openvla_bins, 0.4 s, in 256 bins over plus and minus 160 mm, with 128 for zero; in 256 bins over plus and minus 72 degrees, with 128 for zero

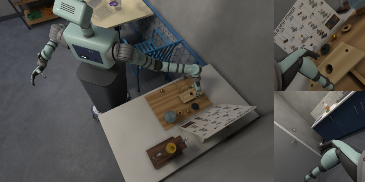R -705 -76 1064, 48 82 -31, -86 51 1, 81, tips 13 -10 103, 18 89 104, 3 90 105. L 462 7 1202, -3 48 88, -46 -78 41, 81, tips 13 10 103, 20 -89 104, 5 -89 105. Base. Camera 1115, 3 -48 -88

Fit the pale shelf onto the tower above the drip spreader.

128 128 128 128 128 128 255 128 128 128 128 128 128 128 128 128 128 129 127 128 128 128 255 128 128 128 128 128 128 128 128 128 128 128 128
